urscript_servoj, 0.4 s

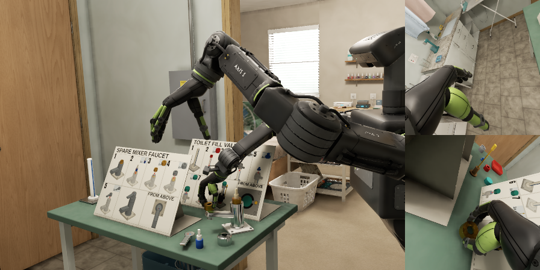R joints 98 53 -123 88 -126 59 -86, 567 -400 50, -1 0 -100, 76 -65 -1, 32, tips 16 23 124, 25 69 125, 6 70 125, -10 43 56, -22 42 51. L joints 109 31 -69 80 73 -98 45, 568 161 421, 0 0 -100, -100 0 0, 96, tips 15 12 123, 21 -106 124, 4 -106 125, -13 -107 122, -28 -104 102. Torso joints 463. Base. Camera 420 1055 572, 11 -98 -16, -99 -10 -5
servoj([1.7062, 0.9308, -2.1503, 1.5337, -2.1937, 1.0274, -1.5090]) # right
rq_move(171) # right
set_thumb([0.016, 0.023, 0.124]) # right
set_index([0.025, 0.069, 0.125]) # right
set_middle([0.006, 0.070, 0.125]) # right
set_ring([-0.010, 0.043, 0.056]) # right
set_little([-0.022, 0.042, 0.051]) # right
servoj([1.9001, 0.5451, -1.2077, 1.3934, 1.2674, -1.7079, 0.7781]) # left
rq_move(0) # left
set_thumb([0.015, 0.012, 0.123]) # left
set_index([0.021, -0.106, 0.124]) # left
set_middle([0.004, -0.106, 0.125]) # left
set_ring([-0.013, -0.107, 0.122]) # left
set_little([-0.028, -0.104, 0.102]) # left
set_torso([0.463])
set_base([0.000, 0.000, 0.0000])

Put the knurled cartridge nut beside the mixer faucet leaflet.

servoj([1.6681, 0.8980, -2.1948, 1.5022, -2.2327, 0.9732, -1.4414]) # right
rq_move(212) # right
set_thumb([0.020, 0.060, 0.110]) # right
set_index([0.022, 0.050, 0.119]) # right
set_middle([0.006, 0.052, 0.118]) # right
set_ring([-0.010, 0.044, 0.056]) # right
servoj([1.9063, 0.5405, -1.2066, 1.3831, 1.2693, -1.7113, 0.7729]) # left
set_torso([0.459])
set_base([0.000, 0.000, 0.0003])
